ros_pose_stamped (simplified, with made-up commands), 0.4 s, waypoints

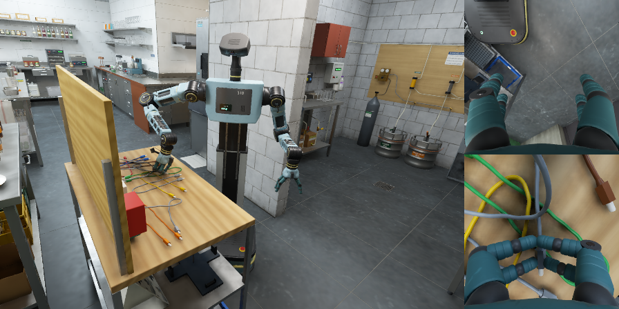R 248 -388 864, -5 -27 -96, -97 22 -1, 0, tips 18 -12 108, 19 1 107, -19 10 109, -19 -13 109. L 271 339 835, 0 0 -100, 0 100 0, 112, tips 19 66 131, 19 -66 131, -19 -66 131, -19 66 131. Base. Camera 1507 61 1540, -92 -3 -39, -6 100 5
right_pose: {position: {x: 0.2476, y: -0.3877, z: 0.8636}, orientation: {x: 0.616, y: -0.775, z: 0.090, w: 0.106}}
right_gripper: {position: 0.0000}
right_thumb: {thumb_x: 0.0184, thumb_y: -0.0124, thumb_z: 0.1077}
right_index: {index_x: 0.0186, index_y: 0.0007, index_z: 0.1072}
right_middle: {middle_x: -0.0186, middle_y: 0.0098, middle_z: 0.1086}
right_ring: {ring_x: -0.0186, ring_y: -0.0133, ring_z: 0.1086}
left_pose: {position: {x: 0.2715, y: 0.3391, z: 0.8346}, orientation: {x: 0.000, y: -1.000, z: -0.002, w: 0.001}}
left_gripper: {position: 0.1117}
left_thumb: {thumb_x: 0.0186, thumb_y: 0.0660, thumb_z: 0.1311}
left_index: {index_x: 0.0186, index_y: -0.0661, index_z: 0.1311}
left_middle: {middle_x: -0.0186, middle_y: -0.0661, middle_z: 0.1311}
left_ring: {ring_x: -0.0186, ring_y: 0.0660, ring_z: 0.1311}
base: {forward: 0.0000, left: 0.0000, turn_left: 0.000}

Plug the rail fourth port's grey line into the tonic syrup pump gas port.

right_pose: {position: {x: 0.2342, y: -0.3846, z: 0.8646}, orientation: {x: 0.662, y: -0.737, z: 0.093, w: 0.105}}
right_thumb: {thumb_x: 0.0184, thumb_y: -0.0110, thumb_z: 0.1065}
right_index: {index_x: 0.0186, index_y: -0.0012, index_z: 0.1054}
right_middle: {middle_x: -0.0186, middle_y: 0.0054, middle_z: 0.1057}
right_ring: {ring_x: -0.0186, ring_y: -0.0083, ring_z: 0.1056}
left_pose: {position: {x: 0.2713, y: 0.3392, z: 0.8346}, orientation: {x: 0.000, y: -1.000, z: -0.002, w: 0.001}}
left_thumb: {thumb_x: 0.0186, thumb_y: 0.0661, thumb_z: 0.1310}
left_ring: {ring_x: -0.0186, ring_y: 0.0661, ring_z: 0.1310}
base: {forward: 0.0001, left: -0.0002, turn_left: 0.000}
